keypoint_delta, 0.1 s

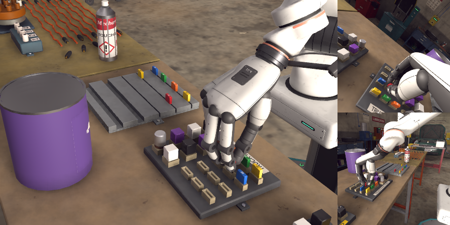R 132 489 639, -5 100 -4, -84 -6 -54, 1, tips 22 55 176, 33 78 178, 9 77 177, -14 61 79, -31 59 72. Base. Camera 532, 1 52 85, 100 -2 0

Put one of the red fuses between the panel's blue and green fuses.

R500502500497500498504501503t503527489i497485494m499488494r500500500l501500500
